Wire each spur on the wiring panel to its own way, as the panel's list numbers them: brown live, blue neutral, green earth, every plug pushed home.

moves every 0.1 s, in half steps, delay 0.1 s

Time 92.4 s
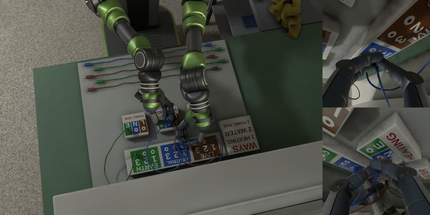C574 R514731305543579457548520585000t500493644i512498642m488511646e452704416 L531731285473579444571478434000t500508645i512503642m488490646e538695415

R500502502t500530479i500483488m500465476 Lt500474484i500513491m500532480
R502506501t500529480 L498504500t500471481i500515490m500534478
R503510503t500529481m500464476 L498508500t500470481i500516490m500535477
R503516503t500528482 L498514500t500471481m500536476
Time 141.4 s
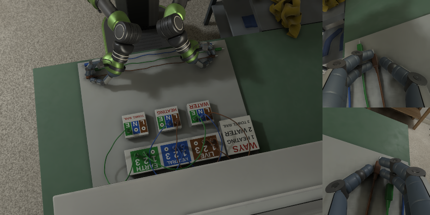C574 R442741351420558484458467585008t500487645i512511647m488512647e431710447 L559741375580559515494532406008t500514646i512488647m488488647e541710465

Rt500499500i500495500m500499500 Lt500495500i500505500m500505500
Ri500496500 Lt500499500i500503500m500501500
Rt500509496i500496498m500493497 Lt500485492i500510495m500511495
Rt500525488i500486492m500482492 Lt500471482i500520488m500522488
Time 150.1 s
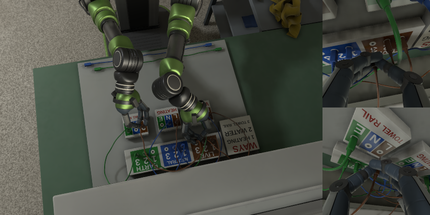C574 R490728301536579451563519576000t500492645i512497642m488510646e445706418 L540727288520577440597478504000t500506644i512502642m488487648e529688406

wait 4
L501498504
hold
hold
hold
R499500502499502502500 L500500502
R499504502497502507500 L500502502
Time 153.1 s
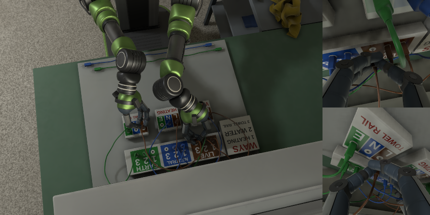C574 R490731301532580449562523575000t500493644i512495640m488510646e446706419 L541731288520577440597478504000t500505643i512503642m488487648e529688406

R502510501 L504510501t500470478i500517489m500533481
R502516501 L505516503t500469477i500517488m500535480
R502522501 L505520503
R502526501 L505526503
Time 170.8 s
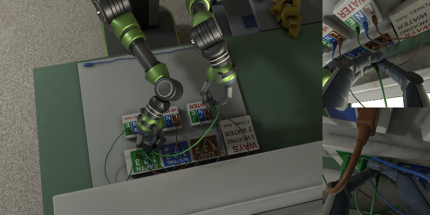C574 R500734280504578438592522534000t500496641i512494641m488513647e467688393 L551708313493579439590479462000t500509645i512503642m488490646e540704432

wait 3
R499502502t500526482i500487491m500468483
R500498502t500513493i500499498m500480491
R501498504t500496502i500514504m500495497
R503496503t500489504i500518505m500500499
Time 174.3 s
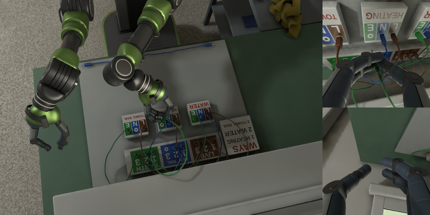C574 R425706279504579438592522534017t500482645i512517647m488517647e435699400 L509722305529582451595477519000t500509645i512504641m488490646e513684407

L501540504485500497500
L501526504
hold
hold
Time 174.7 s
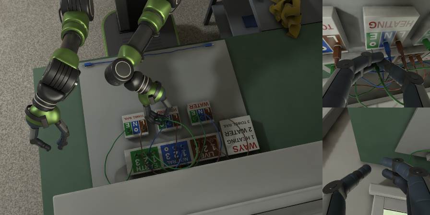C574 R425706279504579438592522534017t500482645i512517647m488517647e435699400 L508728305530579446595477521000t500509645i512504641m488490646e513686410

hold
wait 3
L503498503
R503498503 L505498503
hold
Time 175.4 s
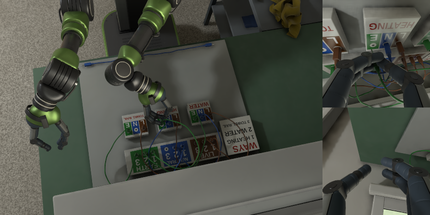C574 R425706279504579438592522534017t500482645i512517647m488517647e435699400 L509728305530579446595477521000t500509645i512504641m488490646e513686410

hold
Lt500488495m500521489
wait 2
L503502505501500498500
L504504507505500495500
L504506507
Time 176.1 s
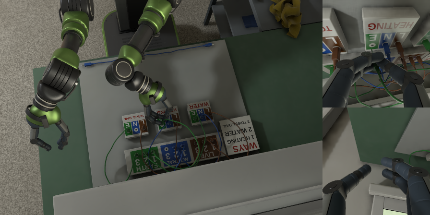C574 R425707279504579438592522534017t500482645i512517647m488517647e435699400 L509728306530579446595477521000t500509645i512504641m488490646e513686410

L503506503
hold
L500502502
L500502502
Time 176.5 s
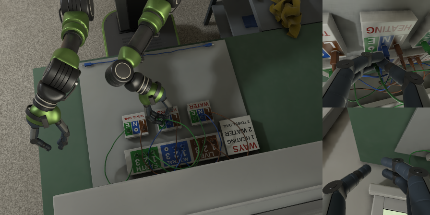C574 R425707279504579438592522534017t500482645i512517647m488517647e435699400 L509729306532579448595475520000t500509645i512504641m488490646e513686409

hold
L502502501
L502504501
L502506500
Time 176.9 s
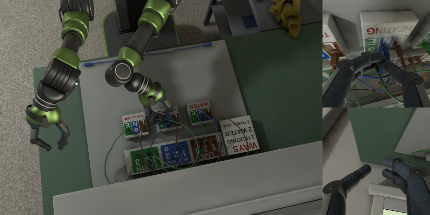C574 R425706279504579438592522534017t500482645i512517647m488517647e435699400 L509730306532579448595475520000t500509645i512504641m488490646e513686409

L500506500
L500504500
hold
hold
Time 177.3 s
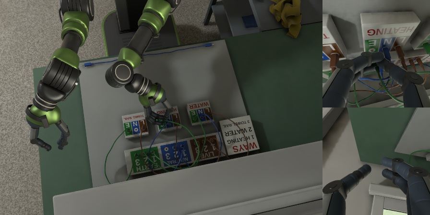C574 R425706279504579438592522534017t500482645i512517647m488517647e435699400 L509731306532579448595475520000t500509645i512504641m488490646e513685409

Lt500484492i500505497m500523487
Lt500480489i500507495m500526485
Lt500477487i500510494m500529483
Lt500472483i500514491m500532479
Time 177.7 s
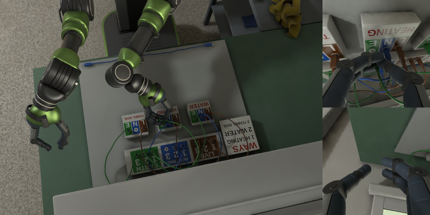C574 R425706279504579438592522534017t500482645i512517647m488517647e435699400 L509731306532579448595475520000t500508644i512504641m488490646e513685409

L502504500t500470480i500516490m500535477
L502510500i500515490
L502516500
L502520500t500471481
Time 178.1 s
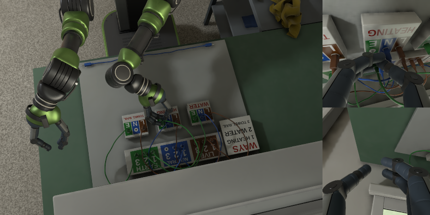C574 R425706279504579438592522534017t500482645i512517647m488517647e435699400 L509731305532579448595475520000t500507644i512506640m488490645e513685409

L502522501
L502528501
L505530503
L504528501
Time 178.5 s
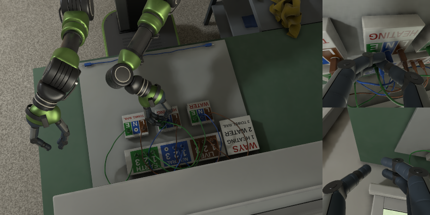C574 R425706280504579438592522534017t500482645i512517647m488517647e435699400 L509734305532579447595475520000t500507643i512506640m488490645e512684408

L505528503
L507526503t500467476m500530483
L507516503
L505508503
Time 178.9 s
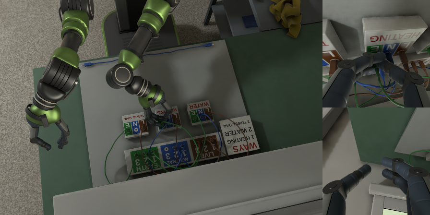C574 R425706280504579438592522534017t500482645i512517647m488517647e435699400 L509734305532578447595475521000t500507643i512506640m488490645e512684408

L503506503
L503506503
hold
hold
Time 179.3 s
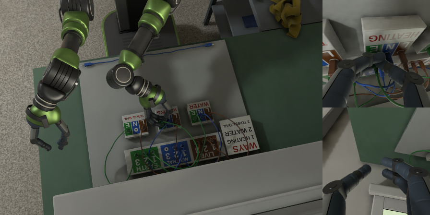C574 R425706279504579438592522534017t500482645i512517647m488517647e435699400 L509734305532579447595475520000t500506642i512506640m488489646e513685408

hold
L503502503t500483490i500507495m500517493
L501498504t500501500i500501500m500501500
Lt500501500i500499500m500499500
L501498504t500502500i500498500m500498500
L499494504t500499500i500498500
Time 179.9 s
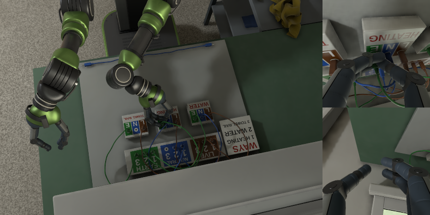C574 R425707279504579438592522534017t500482645i512517647m488517647e435699400 L509734305532579448595475520000t500509643i512505640m488486646e513685409

L497490507t500498499i500499500m500501499
L496484509t500504501i500487503m500496500
L494478512t500506501i500484505m500495500
L493470514500502500500t500508502i500482506
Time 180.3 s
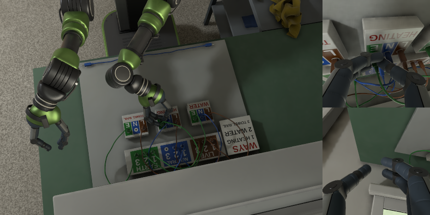C574 R425706279504579438592522534017t500482645i512517647m488517647e435699400 L508732306532579448595475520005t500512644i512496642m488483646e512685409

R501498504 L492460518504502499500m500500501
R504498518506494507500 L490444521514508499500i500494502m500502500
R508500535514486515500 L491428525524516497500i500497501m500502500
R511502557524474525500 L497416531536524494500i500498501
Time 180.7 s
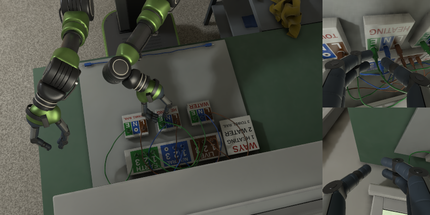C574 R425707280504580440591523535017t500482645i512517647m488517647e435699400 L507726309531581450595474517016t500517645i512486646m488483647e512686411

R513504573530468532500 L506414542545532492500
R516506587535462537500 L524426558553538490500i500499500
R517508592538458540500 L539444571557544487500
R518508594540458542500 L554462584558546487500
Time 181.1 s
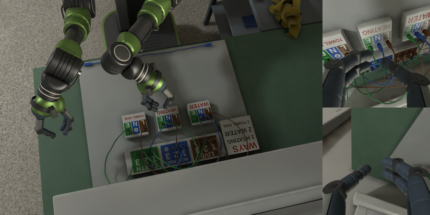C574 R427708292499588453579530554017t500482645i512517647m488517647e436701404 L508714315528590466595468493016t500517645i512484647m488483646e513687411

R518510596540456542500 L562474592558548485500
R518510596540456542500 L566482598558548485500
R518510596540456542500 L568486599558548485500
R519510598540456542500 L568486599556548485500
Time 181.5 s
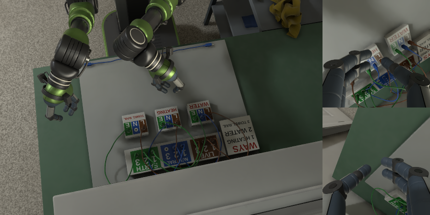C574 R430710309485595474553530579017t500482645i512517647m488517647e437704412 L519710332529595490584469456016t500517645i512484647m488483646e520694418

R521512598541456544500 L566488600556548485500
R519516600539456544500 L568494599556548483500
R519520602537456545500 L569502601555548481500
R520524604535454543500 L569514603553550480500
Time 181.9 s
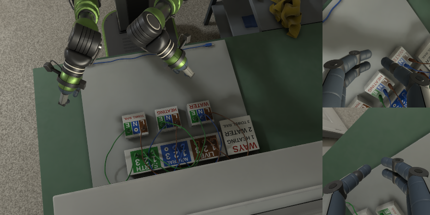C574 R432712324466593488526521594017t500482645i512517647m488517647e439707420 L529709347537592510567480428016t500517645i512484647m488483646e525700426

R520528606535454543500 L567526606550552478500
R518530607533452544500 L568536607548554477500
R519532609533452544500 L570542609548556477500
R519532609533452546500 L570544609546556477500
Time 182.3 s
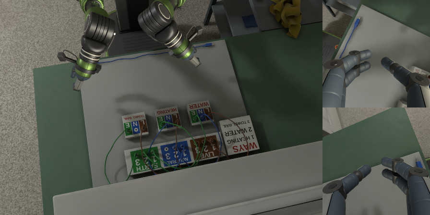C574 R435717341447585493497506600017t500482645i512517647m488517647e437710434 L540714364553583520541496409016t500517645i512484647m488483646e531706441

R519532609533454544500 L570546609546556477500
R518534605533454544500 L566548606544554478500
R517536599530456542500 L562550601544552478500
R513546583527460537500 L552556582538546479500
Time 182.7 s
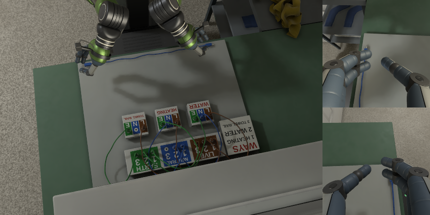C574 R437721355432573492475488596017t500482645i512517647m488517647e433711445 L550720378566572521517513402016t500517645i512484647m488483646e537710456

R509554564524466531500 L539562563533540482500
R505558540518474525500 L524564542524532486500
R503554522512480518500 L512560524518524490500
R502542510509486512500 L505544511511516493500
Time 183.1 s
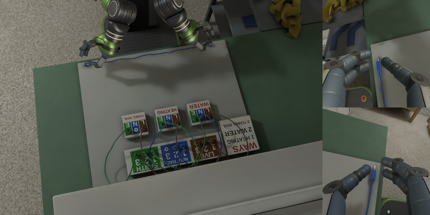C574 R439729365422562487462471588017t500482645i512517647m488517647e426710455 L556729388577561517498529404016t500517645i512484647m488483646e543710472

R501528506 L501528506
L500514502
L500506502
hold
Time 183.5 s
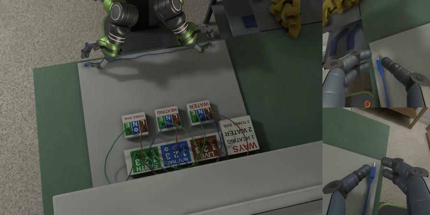C574 R439734365421559485459467585017t500482645i512517647m488517647e424709456 L557734389579559515494533406016t500517645i512484647m488483646e545710476

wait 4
R498500500 L498500500
hold
hold
hold
R502514501 L499512502
R504526501 L498524500502500500500
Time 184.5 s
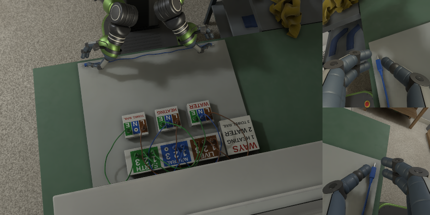C574 R439734365421559485459467585017t500482645i512517647m488517647e424709456 L556734388579559515494533406016t500517645i512484647m488483646e545710476

R504534501 L499532502
R502532501 L500532502
R500526500498498500500 L500526502
R500520502 L500520502
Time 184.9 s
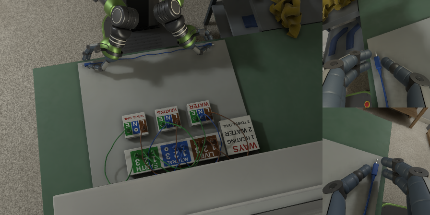C574 R439739365421559485459467585017t500482645i512517647m488517647e424709457 L556739388579559516494534406016t500517645i512484647m488483646e545710476

R499514502 L500514502
hold
hold
L499504502t500501501
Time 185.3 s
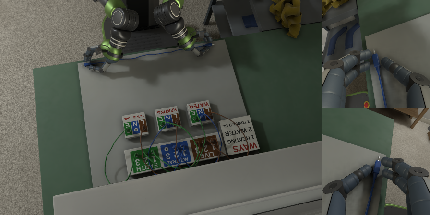C574 R439741365421558484459468585017t500483645i512517647m488517647e424709457 L556741388579559516494533406016t500517645i512484647m488483646e545710476

Rt500499501
Rt500504501i500494500m500495500 Lt500497501i500505500m500505500
Lt500496500
R499504502t500505500i500494500m500495500 Lt500496500i500505500m500505500
Rt500506500i500494500m500494500 Lt500495500i500505500m500505500
